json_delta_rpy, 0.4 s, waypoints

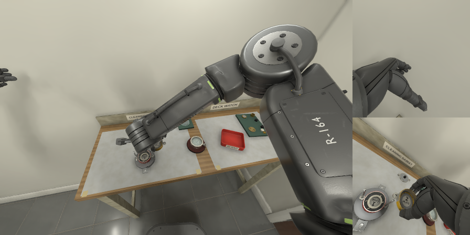R 416 75 112, 0 0 -100, 99 -11 0, 52, tips 13 8 105, 17 72 105, 4 72 106, -11 66 102, -23 68 92. L 500 502 366, 79 -58 -22, -58 -81 3, 81, tips 13 10 103, 18 -89 104, 3 -90 105, -11 -90 102, -24 -88 86. Base. Camera 135 0 521, 72 -3 -69, -3 -100 0

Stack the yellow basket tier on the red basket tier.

{"right": {"position": {"x": -12.9, "y": 59.6, "z": -11.9}, "rotation": {"roll": 0.0, "pitch": 0.0, "yaw": 0.5}, "grip": 0.46, "thumb": {"thumb_x": 0.1, "thumb_y": 16.2, "thumb_z": -1.3}, "index": {"index_x": 0.2, "index_y": -9.3, "index_z": 0.3}, "middle": {"middle_x": -0.6, "middle_y": -6.5, "middle_z": -0.5}, "ring": {"ring_x": 0.0, "ring_y": -0.4, "ring_z": 0.0}, "little": {"little_x": 0.1, "little_y": -0.1, "little_z": 0.0}}, "left": {"position": {"x": 0.0, "y": 0.3, "z": -0.1}}, "base": {"forward": 0.0, "left": -0.2, "turn_left": 0.0}}
